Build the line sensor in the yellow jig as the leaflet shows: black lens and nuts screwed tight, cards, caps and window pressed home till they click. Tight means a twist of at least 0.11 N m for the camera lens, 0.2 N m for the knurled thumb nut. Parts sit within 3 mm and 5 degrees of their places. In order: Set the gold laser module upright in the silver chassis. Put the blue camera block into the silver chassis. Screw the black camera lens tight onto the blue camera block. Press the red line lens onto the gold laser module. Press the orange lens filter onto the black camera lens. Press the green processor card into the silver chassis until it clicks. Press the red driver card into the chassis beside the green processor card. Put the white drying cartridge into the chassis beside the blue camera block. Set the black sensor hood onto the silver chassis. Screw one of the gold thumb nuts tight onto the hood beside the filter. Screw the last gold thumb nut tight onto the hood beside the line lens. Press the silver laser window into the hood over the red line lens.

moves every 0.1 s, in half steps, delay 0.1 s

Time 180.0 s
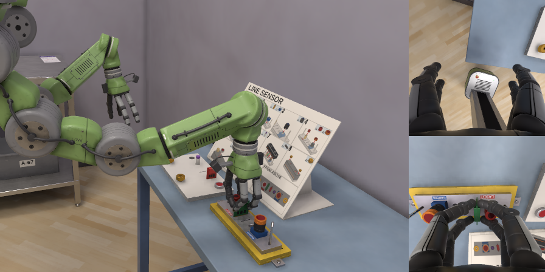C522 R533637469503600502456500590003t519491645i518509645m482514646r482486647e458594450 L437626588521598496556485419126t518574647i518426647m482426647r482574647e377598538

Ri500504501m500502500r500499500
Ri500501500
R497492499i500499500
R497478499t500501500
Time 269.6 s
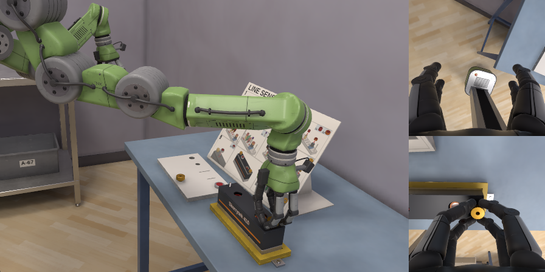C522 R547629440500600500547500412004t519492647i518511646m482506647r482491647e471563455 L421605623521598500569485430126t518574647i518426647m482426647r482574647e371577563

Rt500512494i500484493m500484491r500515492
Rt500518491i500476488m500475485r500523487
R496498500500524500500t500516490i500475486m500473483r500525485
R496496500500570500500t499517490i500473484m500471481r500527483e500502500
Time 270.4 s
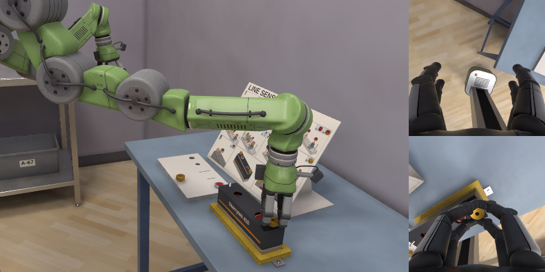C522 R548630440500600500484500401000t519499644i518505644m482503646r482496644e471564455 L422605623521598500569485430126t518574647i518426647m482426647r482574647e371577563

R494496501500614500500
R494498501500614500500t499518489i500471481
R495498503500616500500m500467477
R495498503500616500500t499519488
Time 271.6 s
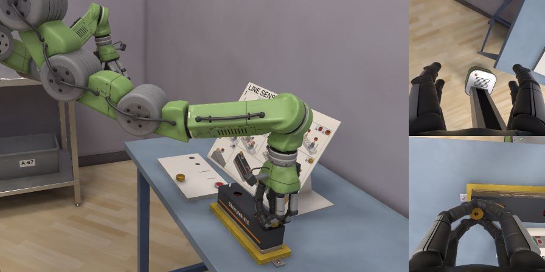C522 R547629440500600500460500592000t519497645i518505645m482503647r482496644e472573455 L421605623521598500569485430126t518574647i518426647m482426647r482574647e371577563

R494498501500616500500t499521487
R494496501499616498500
R494496501500614500500
R494498501502614499500
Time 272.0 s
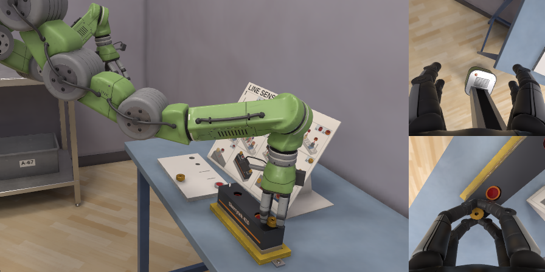C522 R548629440500600500543500591000t519497645i518505645m482503647r482497644e472575455 L422605623521598500569485430126t518574647i518426647m482426647r482574647e371577563

R495498503500614500500
R495496503500614500500
R495496503500616500500
R494496501500616500500
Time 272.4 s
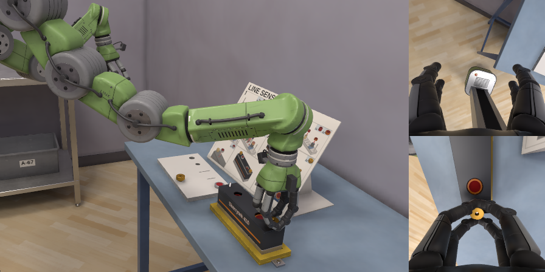C522 R548630440500600500596500528000t519498645i518504644m482503647r482498644e472576455 L422605622521598500569485430126t518574647i518426647m482426647r482574647e371577563

R494496501500614500500
R495496503499614498500
R495496503499588498500
R494496501500544500500
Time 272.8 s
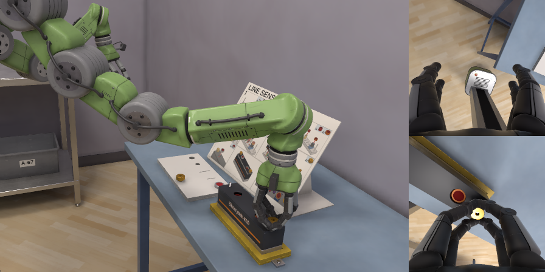C522 R547630440500600500584500446000t519498644i518505645m482504647r482498644e472577455 L421605623521598500569485430126t518574647i518426647m482426647r482574647e371577563

hold
hold
hold
hold
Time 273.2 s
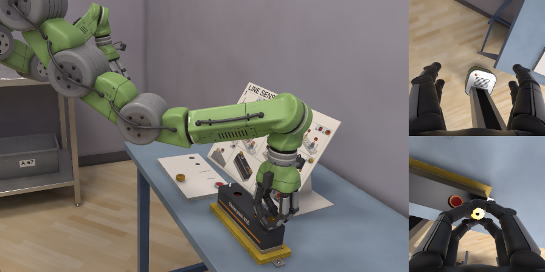C522 R547630440500600500572500430000t520499644i518505645m482505647r482498644e472577455 L421605623521598500569485430126t518574647i518426647m482426647r482574647e371577563

Rt499516491i500474483m500469479r500524485
Rt499503497i500488492m500485489r500509494
Rt499488502i500505500m500505498r500491502
Rt499483503i500512502m500512500r500484503
R497496502t499484503i500514503m500514501r500483503
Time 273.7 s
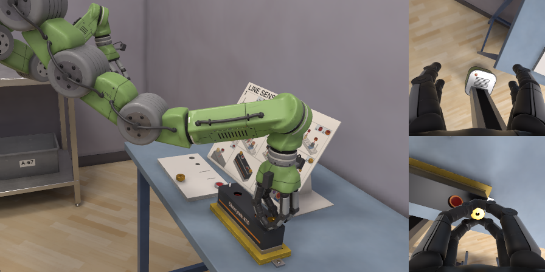C522 R547630440500600500572500430000t519497643i518505644m482504645r482497643e472577455 L422605623521598500569485430126t518574647i518426647m482426647r482574647e371577563

Ri500512502m500512501r500489502
Ri500505501m500505501r500496501
Rt500500501i500501500m500501500
R498496501502474499500t500501500i500499500m500499500r500501500
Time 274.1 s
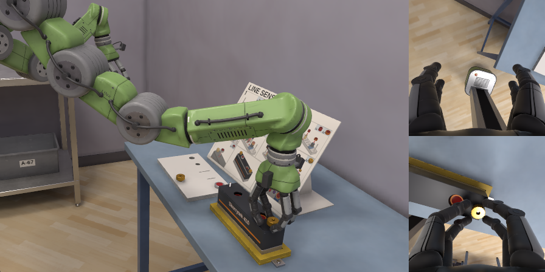C522 R547629440500600500572500431022t518482646i518519647m482519646r482482647e472577455 L421605623522598500569485430126t518574647i518426647m482426647r482574647e371577563

R498492501502430499500
R497492499500400500500i500499500
R496494500500388500500
R496496500499386498500
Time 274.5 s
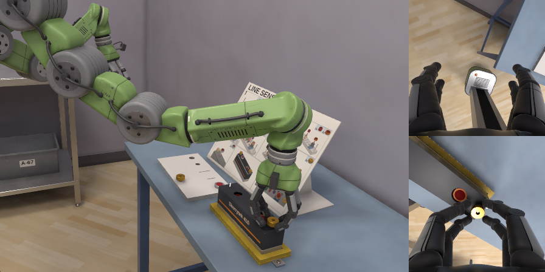C522 R547629440500600500595500468020t518483646i518518647m482518646r482482647e472577455 L421605623521598500569485430126t518574647i518426647m482426647r482574647e371577563

R497498499499386498500
R498498501500386500500
R498498501500386500500
R498498501500386500500
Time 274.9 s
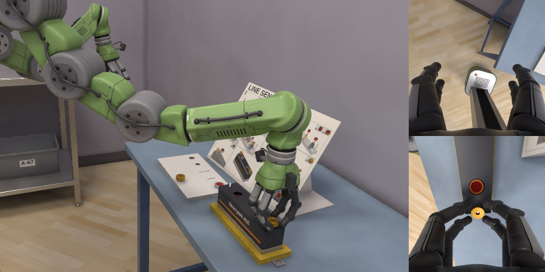C522 R547628440500600500586499551020t518483646i518518647m482518646r482482647e472576455 L421605623521598500569485430126t518574647i518426647m482426647r482574647e371577563

R497498499498388501500
R497498499500388500500
R497498502500386500500
R497496502500386500500
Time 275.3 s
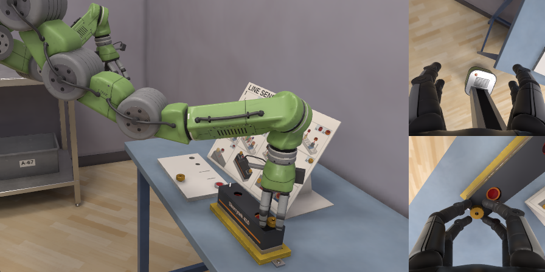C522 R547629440500600500519500598020t518483646i518518647m482518646r482482647e472574455 L421605623521598500569485430126t518574647i518426647m482426647r482574647e371577563

R498498501500386500500
R497498499500388500500
R497498499499388498500
R496498500499386498500
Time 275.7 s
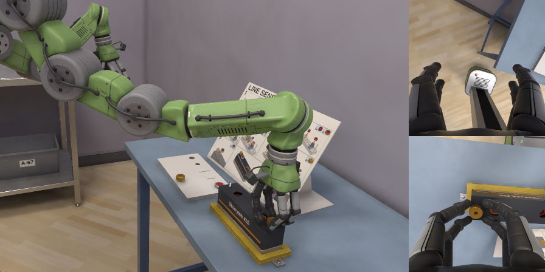C522 R547629440499600500439499579020t518483646i518518647m482518646r482482647e472572455 L421605623521598500569485430126t518574647i518426647m482426647r482574647e371577563

R497498502500386500500
R498498501500388500500
R498496501500388500500
R497498499500386500500
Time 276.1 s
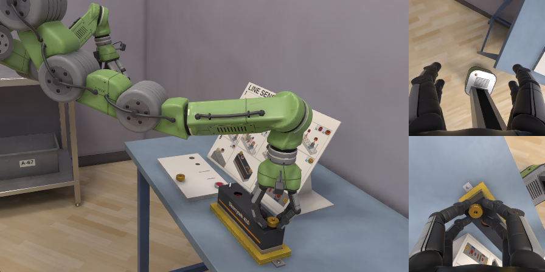C522 R547629440500600500400500506020t518483646i518518647m482518646r482482647e472570455 L421605623521598500569485430126t518574647i518426647m482426647r482574647e371577563

R497498499500386500500
R497498499500388500500
R497496502499386498500
R497498502500386500500
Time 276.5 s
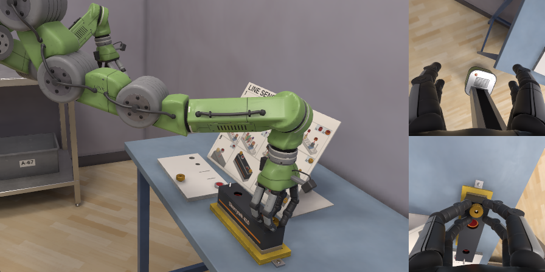C522 R547629440499600500429499429020t518483646i518518647m482518646r482482647e472567455 L421605623521598500569485430126t518574647i518426647m482426647r482574647e371577563

R497498499500386500500
R497498499502386499500
R497502499500388500500
R497504499500412500500
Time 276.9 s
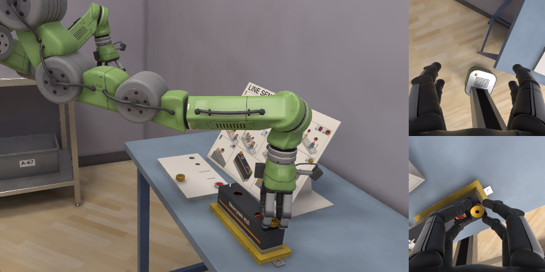C522 R547629440500600500507500400020t518483646i518518647m482518646r482482647e471565455 L421605623521598500569485430126t518574647i518426647m482426647r482574647e371577563

R498502501500458500500
hold
hold
R496498500500500500500
